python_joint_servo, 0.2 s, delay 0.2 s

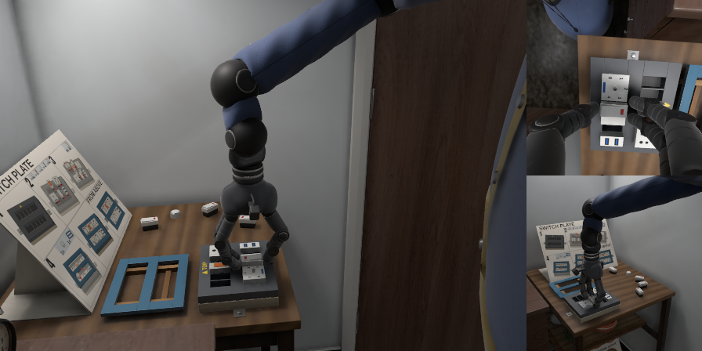R joints 80 54 -108 118 -70 -19 120, 578 -310 68, 1 -2 -100, 85 53 0, 47, tips 0 -35 177, 15 34 178, -15 34 178. Torso joints 833. Base. Camera 194 372 567, 42 -82 -38, -89 -45 -3
arm.servo_j([1.390, 0.944, -1.890, 2.068, -1.216, -0.337, 2.094])
arm.gripper.move(0.047)
arm.move_thumb(0.000, -0.035, 0.177)
arm.move_index(0.015, 0.034, 0.178)
arm.move_middle(-0.015, 0.034, 0.178)
torso.move(0.833)
base.move(0.000, 0.000, 0.000)

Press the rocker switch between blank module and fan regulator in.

arm.servo_j([1.401, 0.979, -1.857, 2.105, -1.190, -0.350, 2.082])
arm.move_thumb(0.000, -0.036, 0.177)
